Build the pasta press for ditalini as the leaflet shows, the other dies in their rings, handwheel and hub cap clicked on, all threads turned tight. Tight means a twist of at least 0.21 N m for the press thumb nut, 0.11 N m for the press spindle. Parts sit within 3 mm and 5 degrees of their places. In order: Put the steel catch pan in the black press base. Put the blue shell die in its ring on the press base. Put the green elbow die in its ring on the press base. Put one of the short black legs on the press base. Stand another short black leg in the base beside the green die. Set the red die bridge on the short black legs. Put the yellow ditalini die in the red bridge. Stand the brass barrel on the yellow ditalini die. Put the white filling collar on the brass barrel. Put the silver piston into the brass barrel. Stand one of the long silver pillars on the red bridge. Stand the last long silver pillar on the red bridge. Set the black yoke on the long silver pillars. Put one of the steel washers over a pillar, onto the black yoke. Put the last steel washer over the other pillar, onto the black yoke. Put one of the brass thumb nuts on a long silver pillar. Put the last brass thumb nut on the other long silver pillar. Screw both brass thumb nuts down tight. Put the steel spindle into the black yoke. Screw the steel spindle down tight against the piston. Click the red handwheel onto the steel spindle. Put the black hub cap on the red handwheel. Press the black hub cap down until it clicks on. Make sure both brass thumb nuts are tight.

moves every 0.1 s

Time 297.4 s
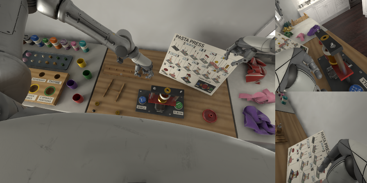C566 R608606338500600501456499590014t515530634i517572636m507547580r489544572e642593239 L506644340498599484402501519013t516470623i518428624m507453580r489456571e415540345 E509566

L469532533501486501500
L468533531501487501500
L466533531501488500500
L464533530501491500500
L463532529501494500500
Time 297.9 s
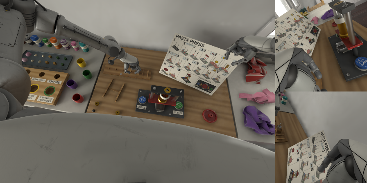C566 R608606338500600501456499590014t515530634i517572636m507547580r489544572e642593239 L489662357500599484400500497013t516470623i518428624m507453580r489456571e404554340 E509566

L463532528501496500500
L463532527501497500500e490538486
L464531526500497500500e495534487
L467528524500497500500e500532489
L475521518501498500500e502525492
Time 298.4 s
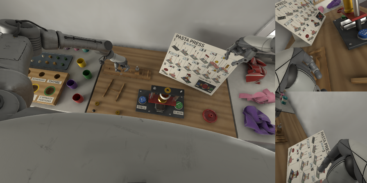C566 R608606338500600501456499590014t515530634i517572636m507547580r489544572e642593239 L470679372502599483400500491013t516470623i518428624m507453580r489456571e398573333 E509566

L484513512e503515495
L492505505
hold
L500499499
hold
